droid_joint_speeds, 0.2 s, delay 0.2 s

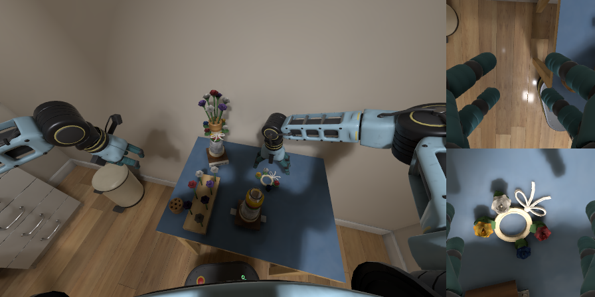R joints 92 39 -119 92 -95 71 -12, 486 -233 77, -2 -18 -98, -40 -90 17, 112, tips 18 -65 132, 19 64 131, -19 64 131, -19 -64 131. L joints 92 76 -94 125 79 -73 125, 453 267 222, 29 -8 -95, -27 -96 0, 41, tips 19 29 132, 19 -29 131, -19 -28 131, -19 28 131. Torso joints 754. Base. Camera 130 -5 648, 63 -5 -78, -7 -100 0

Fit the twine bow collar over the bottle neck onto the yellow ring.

[0.12, 0.08, -0.12, 0.14, 0.10, -0.14, -1.98, 0.00, 0.000, 0.000, 0.000, 0.000, 0.000, 0.000, 0.000, 0.000, 0.000, 0.000, 0.000, 0.000, 0.00, 0.00, 0.00, 0.00, 0.00, 0.00, 0.00, 0.64, 0.000, 0.000, 0.000, 0.000, 0.000, 0.000, 0.000, 0.000, 0.000, 0.000, 0.000, 0.000, -0.001, 0.000, 0.000, 0.00]
